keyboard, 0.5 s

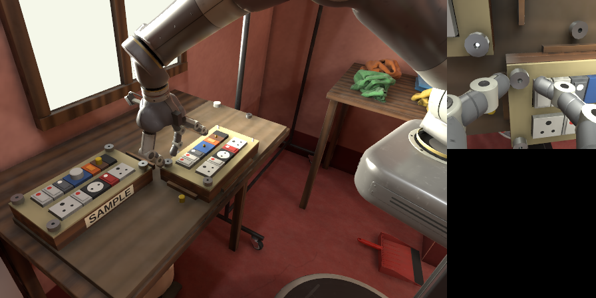R -117 464 638, 7 99 11, 57 -13 81, 26, tips 0 -26 176, 30 123 159, 0 24 178, -30 122 159. Camera 566, 4 57 82, 100 -7 0

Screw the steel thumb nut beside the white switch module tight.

> d1 f1 k2 q63 l3 index 0 1 -2
